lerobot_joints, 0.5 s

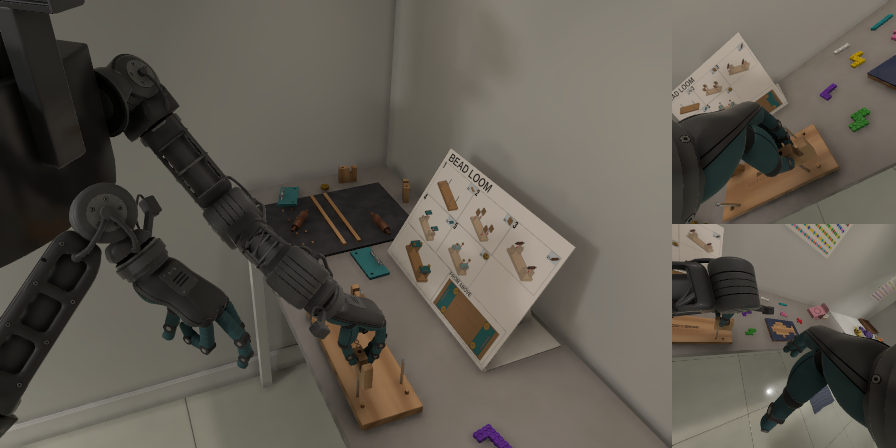R joints 45 42 -39 138 40 -110 60, 433 -155 298, 0 0 -100, 100 0 0, 96, tips 15 -12 123, 24 105 124, 6 106 125, -10 40 66. L joints 40 -1 -43 81 -11 -106 77, 594 46 131, 0 0 -100, -73 -69 0, 12, tips 15 -32 125, 24 -58 125, 6 -60 125, -10 -43 55. Torso joints 410. Base. Camera 783 -612 866, -28 78 -56, 94 34 0
{"right_j1.pos": 45.3, "right_j2.pos": 42.3, "right_j3.pos": -39.1, "right_j4.pos": 138.1, "right_j5.pos": 40.2, "right_j6.pos": -109.8, "right_j7.pos": 59.7, "right_grip.pos": 100, "right_thumb_x.pos": 15.0, "right_thumb_y.pos": -12.3, "right_thumb_z.pos": 123.0, "right_index_x.pos": 23.7, "right_index_y.pos": 105.4, "right_index_z.pos": 124.3, "right_middle_x.pos": 6.1, "right_middle_y.pos": 106.3, "right_middle_z.pos": 125.3, "right_ring_x.pos": -10.2, "right_ring_y.pos": 40.0, "right_ring_z.pos": 66.4, "left_j1.pos": 39.9, "left_j2.pos": -0.7, "left_j3.pos": -43.4, "left_j4.pos": 81.3, "left_j5.pos": -10.9, "left_j6.pos": -106.3, "left_j7.pos": 77.5, "left_grip.pos": 12, "left_thumb_x.pos": 14.9, "left_thumb_y.pos": -32.1, "left_thumb_z.pos": 124.6, "left_index_x.pos": 24.1, "left_index_y.pos": -58.2, "left_index_z.pos": 125.5, "left_middle_x.pos": 6.1, "left_middle_y.pos": -59.7, "left_middle_z.pos": 124.8, "left_ring_x.pos": -9.9, "left_ring_y.pos": -42.7, "left_ring_z.pos": 55.4, "t1.pos": 409.6, "forward.pos": 0.0, "left.pos": 0.0, "turn_left.pos": 0.0}

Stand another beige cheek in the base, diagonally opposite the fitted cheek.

{"right_j1.pos": 45.3, "right_j2.pos": 42.3, "right_j3.pos": -39.1, "right_j4.pos": 138.1, "right_j5.pos": 40.3, "right_j6.pos": -109.8, "right_j7.pos": 59.7, "right_grip.pos": 100, "right_thumb_x.pos": 14.9, "right_thumb_y.pos": -12.0, "right_thumb_z.pos": 123.1, "right_index_x.pos": 23.1, "right_index_y.pos": 105.6, "right_index_z.pos": 124.3, "right_middle_x.pos": 5.9, "right_middle_y.pos": 106.3, "right_middle_z.pos": 125.3, "right_ring_x.pos": -10.2, "right_ring_y.pos": 40.0, "right_ring_z.pos": 66.3, "left_j1.pos": 39.5, "left_j2.pos": -0.7, "left_j3.pos": -43.6, "left_j4.pos": 80.9, "left_j5.pos": -11.1, "left_j6.pos": -105.6, "left_j7.pos": 77.7, "left_grip.pos": 0, "left_thumb_x.pos": 16.6, "left_thumb_y.pos": -42.4, "left_thumb_z.pos": 122.0, "left_index_x.pos": 22.8, "left_index_y.pos": -51.9, "left_index_z.pos": 123.4, "left_middle_x.pos": 6.0, "left_middle_y.pos": -56.4, "left_middle_z.pos": 123.4, "left_ring_x.pos": -9.8, "left_ring_y.pos": -42.0, "left_ring_z.pos": 55.9, "t1.pos": 409.6, "forward.pos": -0.1, "left.pos": -0.1, "turn_left.pos": 0.0}
